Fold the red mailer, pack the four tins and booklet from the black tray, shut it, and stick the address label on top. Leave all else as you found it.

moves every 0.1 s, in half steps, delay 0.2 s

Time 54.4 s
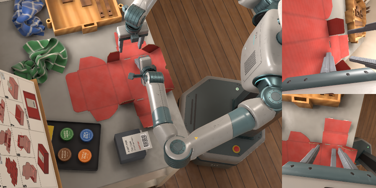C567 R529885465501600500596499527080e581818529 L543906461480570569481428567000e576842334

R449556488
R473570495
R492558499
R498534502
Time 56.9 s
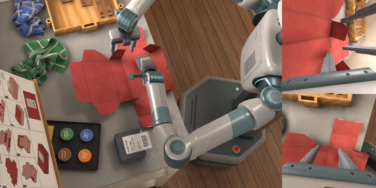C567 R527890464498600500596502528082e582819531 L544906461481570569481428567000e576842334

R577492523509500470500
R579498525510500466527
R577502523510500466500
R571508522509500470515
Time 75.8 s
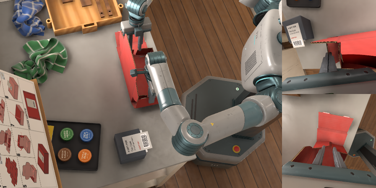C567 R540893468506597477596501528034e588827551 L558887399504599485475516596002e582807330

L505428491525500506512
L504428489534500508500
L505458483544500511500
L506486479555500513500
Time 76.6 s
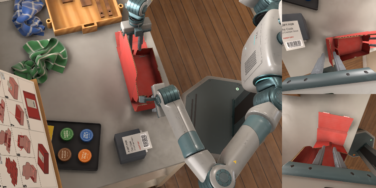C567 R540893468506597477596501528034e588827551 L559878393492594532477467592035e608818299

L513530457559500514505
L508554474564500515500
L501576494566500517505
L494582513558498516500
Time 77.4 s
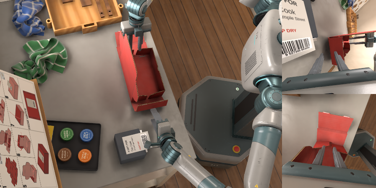C567 R540893468506597477596501528034e588827551 L560895389480556580486417554045e637837283

L501502504502500500503
hold
L500500502
hold
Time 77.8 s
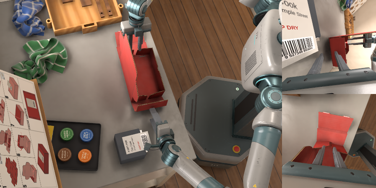C567 R540893468506597477596501528034e588827551 L560896390479554582487416552048e637838283

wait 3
L495498529498500500500e475494506
L491496554
L485492576
L481490578498500498500
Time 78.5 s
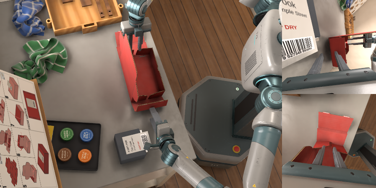C567 R540893468506597477596501528034e588827551 L559896393479554581487416553048e634837284

L481486576487500496500
L478486575472500493500
L479488569451500486500e376424570
L478494561434500483495
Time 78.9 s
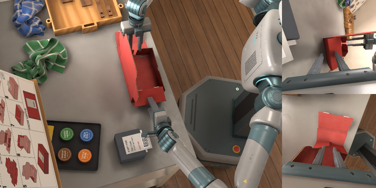C567 R540893468506597477596501528034e588827551 L556894405480559578485419557048e622835289

L481498544426500482500
L484502525426498482500
L489502516430498484497
L492502512433498485500
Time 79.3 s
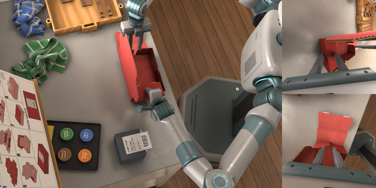C567 R540893468506597477596501528034e588827551 L554894413488585552479447582044e601820305

L494502511428500484497e397408656
L494502511426500482500e401414678
L496502511441500486500
hold
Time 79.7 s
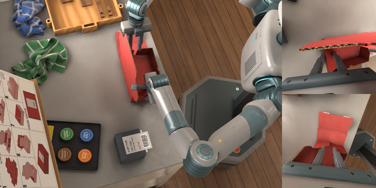C567 R539893468506597477596501528034e588827551 L553894414496599515475485596040e584805328

hold
hold
hold
L499500508
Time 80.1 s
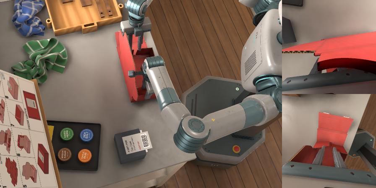C567 R539893468506597477596501528034e588827551 L552894414500600499475501597040e579800339

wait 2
R504520497500498500500 L499500506
R504516497 L498500502502502500500
R504512497498498502500
R504508497499498504500
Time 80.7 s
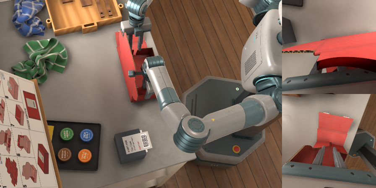C567 R539893468505597477596502528034e588827551 L552894414500600499475501597040e579800339

R504506499
hold
L501502508
L502502510
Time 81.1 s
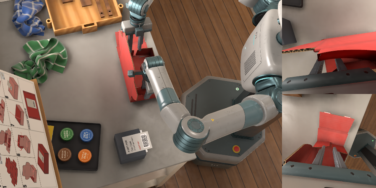C567 R539892468503597476596504528035e589826552 L552894414500600499475501597040e579800339

L502502512
hold
hold
hold
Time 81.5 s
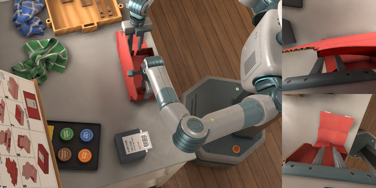C567 R539892468503597476596504528035e589826552 L552894415499600499476501597040e579800340

L503502506
hold
R504508499500500500500
R502506502499500504500
R502502502497500509500
R501500504496500513500
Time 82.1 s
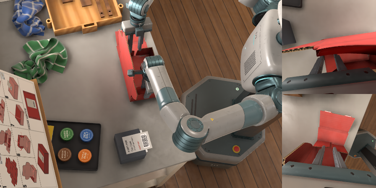C567 R539892468502597476596505528035e589826552 L551894415499600499476501597040e579800340

R501500504498500511500 L503502506
L501502504502502498500
L499502504
R504502499500500502500 L498500502
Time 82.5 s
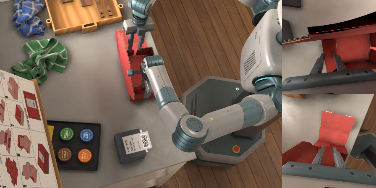C567 R539892468497597474595511528036e590826555 L551895416500600499476500597039e579801340

hold
hold
R502504502
hold
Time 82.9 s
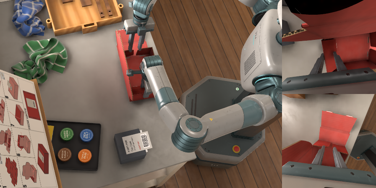C567 R539892468496596474595512528036e590826555 L551895416500600500477500597039e579801340

hold
hold
hold
L504500499
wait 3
R502508502
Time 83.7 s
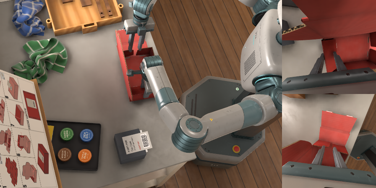C567 R539892468496596474595512528036e590826555 L551895416500600500477500597039e579801340

R502512502
R502518502 L502510500
R502520502 L502520498499502504497
L501522492490508526500
L502514486482520550500
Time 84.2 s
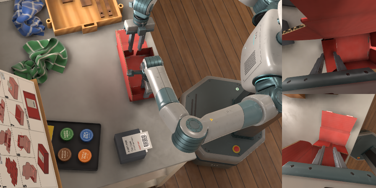C567 R539892468495596474595512528035e590826556 L551896416500600500477500597037e579802340

R503518504 L499500484466544561500e496448549
L497488482449564558509e486442586
L492478487432578540500e479438623
L486474490421582524523e480440643
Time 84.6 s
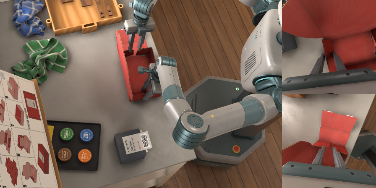C567 R539892468495596473595513528035e591827556 L551897413471595489494510599038e578796346

L482474499416580504500e475472636
L481478505415570488510e476490632
L483490509413542468500e472512653
L488498512416514458500
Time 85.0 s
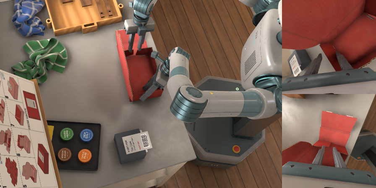C567 R539892468495596473595513528035e591827556 L549894413453582467534552579072e575789367

L494502511435498465500
hold
hold
L504500497496500499503
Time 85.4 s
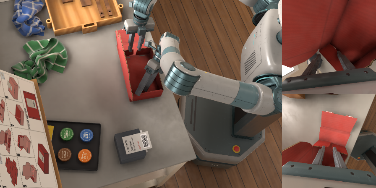C567 R539892468495596473595513528035e591827556 L547894415466571438550569552072e571792389

hold
hold
hold
hold
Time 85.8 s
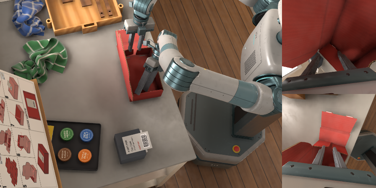C567 R539892468495596473595513528035e591827556 L547894415466570438550570551074e571793391

L500500498
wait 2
R504518497495500495500 L500512498
R504518497489500494500 L498524498
R504518497487500494500 L498534498500502500500
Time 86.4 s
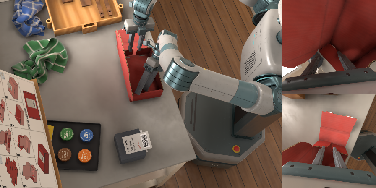C567 R539892468495596472595513528035e591827556 L547894415466571438550570551074e571793391

R504514499493500495500 L498536500500504500500
R503500506504504487500 L498530498502508498500
R500486514513508480500 L498528498503510495500
R503496532517510479500 L497526496505510493500
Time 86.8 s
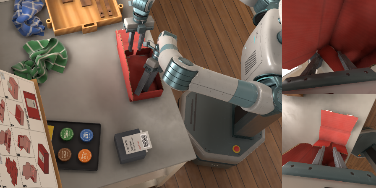C567 R539892469499595468596510526036e592829558 L547896415464568437549572549077e570795393

R504518546516508485500
R508558545
R508590533508502497500
R507602515
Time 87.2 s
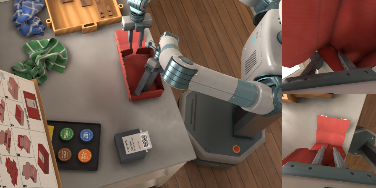C567 R540894475505597475597501523036e591828556 L547897415462567437550573547077e571796394

R505592503 L497522496
R502562500 L497510494510508490500
L496498489510516490500
L497494484510528488500
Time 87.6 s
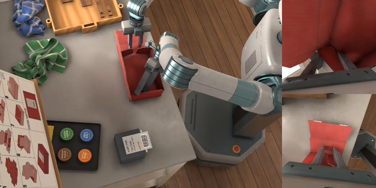C567 R541907477505597476597500522036e591835557 L547896415461567437551573547076e571795393

L497494480506538487500
L500496478504542487500e505490422
L504498477502540489500e500506419
L504500479501528494500e499512433
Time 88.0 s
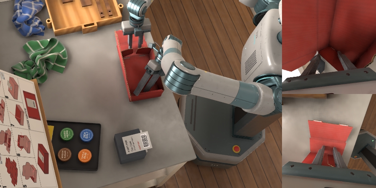C567 R541907477505597476597500522036e591835557 L546895413455572447562568539075e572792385

L504504479e497514460
L503512481
L503522483
L502530486
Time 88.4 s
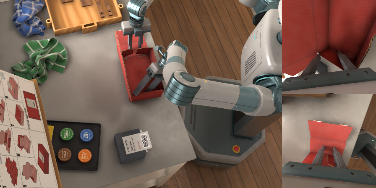C567 R541907476505597476597500523036e591835557 L546895413450574455568565534074e571794376

L502536486
L500538488495498495500
L500540490
L500540490
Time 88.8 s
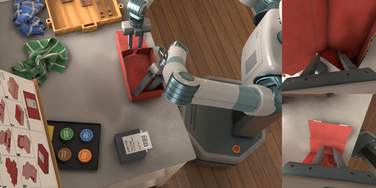C567 R541907476505597476597501523036e591835557 L547896413448572454565569533078e570795379

L500538490500498488506
hold
L502536489
L502536489
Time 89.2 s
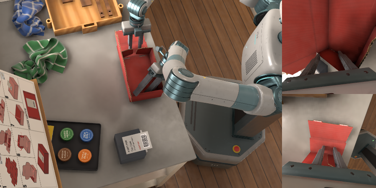C567 R541907476505597476597501523036e591836557 L546897413447569450563571532079e570797382

hold
hold
hold
hold
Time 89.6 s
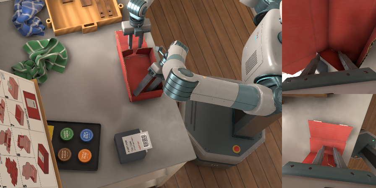C567 R541907476505597476597500523036e591836557 L546897413447569450563571531079e570797383

hold
hold
hold
hold
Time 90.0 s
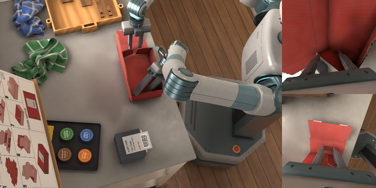C567 R541907476505597476597500523036e591836557 L546897413447569450563571531078e570797383

hold
hold
hold
hold
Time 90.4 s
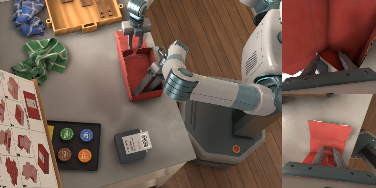C567 R541907476505597476597500523036e591836557 L546897413447569450563571531078e570797383

hold
hold
hold
hold
